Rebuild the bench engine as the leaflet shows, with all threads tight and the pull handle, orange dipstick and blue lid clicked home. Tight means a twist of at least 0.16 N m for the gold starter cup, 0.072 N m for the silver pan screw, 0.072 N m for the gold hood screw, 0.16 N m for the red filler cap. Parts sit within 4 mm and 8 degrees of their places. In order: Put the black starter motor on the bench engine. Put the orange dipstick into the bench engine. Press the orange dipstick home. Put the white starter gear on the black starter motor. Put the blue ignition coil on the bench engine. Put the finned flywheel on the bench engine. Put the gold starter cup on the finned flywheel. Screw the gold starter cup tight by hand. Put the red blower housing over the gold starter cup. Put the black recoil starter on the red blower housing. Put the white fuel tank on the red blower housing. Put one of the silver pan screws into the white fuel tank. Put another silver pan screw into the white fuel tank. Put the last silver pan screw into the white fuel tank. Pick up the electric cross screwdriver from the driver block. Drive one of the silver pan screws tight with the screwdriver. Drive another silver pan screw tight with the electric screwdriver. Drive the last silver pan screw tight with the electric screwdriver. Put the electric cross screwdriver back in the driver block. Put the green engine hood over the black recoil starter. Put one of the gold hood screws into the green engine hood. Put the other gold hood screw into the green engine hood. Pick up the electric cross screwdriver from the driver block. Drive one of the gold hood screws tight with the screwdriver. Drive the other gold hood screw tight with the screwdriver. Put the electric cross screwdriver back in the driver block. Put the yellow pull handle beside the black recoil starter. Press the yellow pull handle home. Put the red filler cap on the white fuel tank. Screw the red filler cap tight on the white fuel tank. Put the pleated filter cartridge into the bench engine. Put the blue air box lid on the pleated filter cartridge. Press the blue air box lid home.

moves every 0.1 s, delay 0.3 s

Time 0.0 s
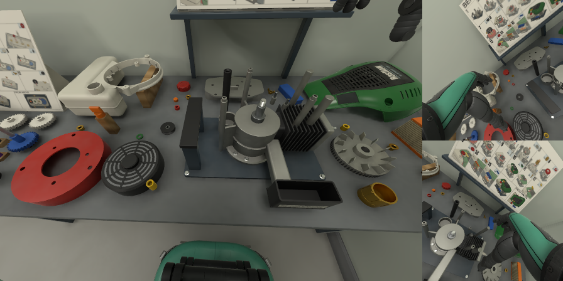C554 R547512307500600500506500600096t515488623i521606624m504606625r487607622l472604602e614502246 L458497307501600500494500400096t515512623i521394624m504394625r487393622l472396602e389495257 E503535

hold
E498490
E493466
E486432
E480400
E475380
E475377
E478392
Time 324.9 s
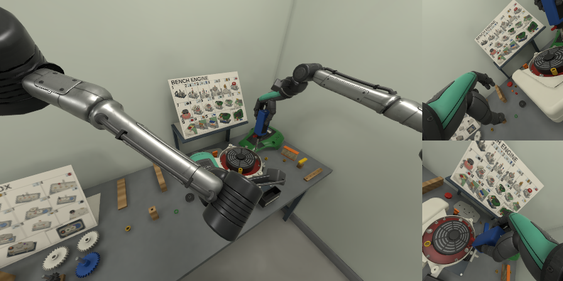C537 R553569383500600500450500587035t521521624i520572625m504570625r489567621l472566609e599534286 L493580313484594530531534411069t515495624i524411626m506411625r490460566l479461560e435506295 E500535

R456488511500519498500e463487518
R455490513501518498500e457486518
R456498512501518499500i501473490r500493498
R466513509501517499500
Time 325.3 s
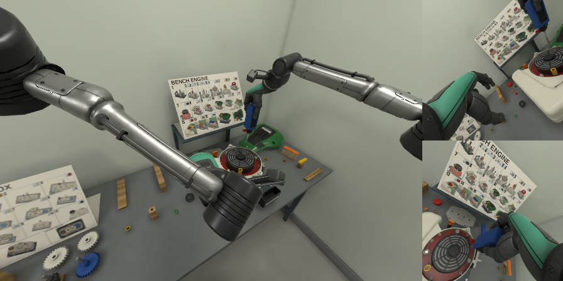C537 R539564387501600500469500595035t515520624i519571625m505570625r489570622l472566609e590528292 L493580313484594530531534411069t515495624i524411626m506411625r490460566l479461560e435506295 E500535

R479525506501514499500
R490526503500509500500
R497518501500503500500
R500508500
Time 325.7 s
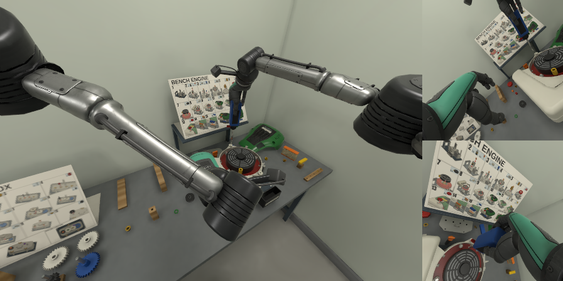C537 R522564392503600500495500600035t514520624i518571625m504571625r488570621l472566609e573525299 L494580313484594530532534411069t515495624i524411626m506411625r490460566l479461560e435506295 E500535

R501502499
hold
hold
hold
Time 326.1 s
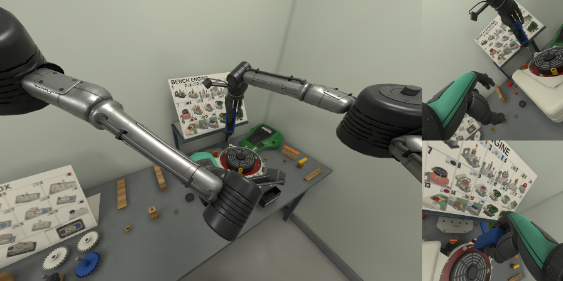C537 R519573393503600500502500600035t514520624i518571625m504571625r488570621l472566609e569528300 L493580313484594530531534411069t515495624i524411626m506411625r490460566l479461560e435506295 E500535

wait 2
R498499499
R496499498
R495499498
R495499498499500500500
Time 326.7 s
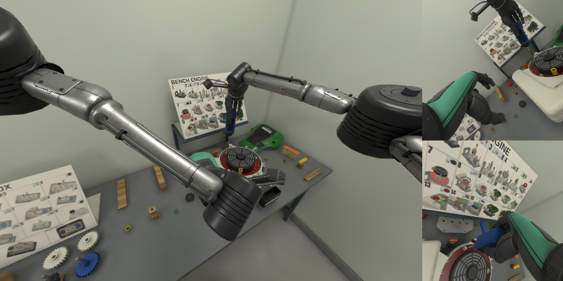C537 R519573393503600500502500600035t514520624i518571625m504571625r488570621l472566609e569528300 L493580313484594530531534411069t515495624i524411626m506411625r490460566l479461560e435506295 E500535

hold
hold
hold
hold
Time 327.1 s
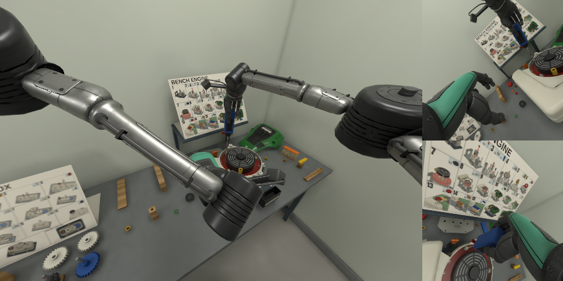C537 R518573392503600500502500600035t514520624i518571625m504571625r488570621l472566609e568528300 L493580313484594530531534411069t515495624i524411626m506411625r490460566l479461560e435506295 E500535

hold
hold
Rt503548479i502472490
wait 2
R500499500
